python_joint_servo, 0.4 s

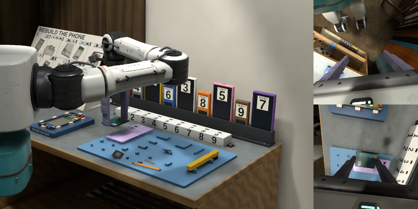R joints 93 62 -88 101 -88 95 -11, 456 -336 65, -1 0 -100, 76 -64 0, 75. L joints 116 45 -88 121 -64 97 -101, 337 159 181, 0 0 -100, 0 100 0, 128. Torso joints 265. Camera -1168 -424 639, 95 -3 -31, -3 -100 1
right.servo_j([1.626, 1.086, -1.535, 1.761, -1.529, 1.656, -0.194])
right.gripper.move(0.075)
left.servo_j([2.023, 0.783, -1.539, 2.117, -1.112, 1.698, -1.771])
left.gripper.move(0.128)
torso.move(0.265)

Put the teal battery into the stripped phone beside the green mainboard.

right.servo_j([1.636, 0.800, -1.557, 1.633, -1.521, 1.629, -0.037])
right.gripper.move(0.071)
left.servo_j([2.023, 0.784, -1.539, 2.117, -1.112, 1.697, -1.772])
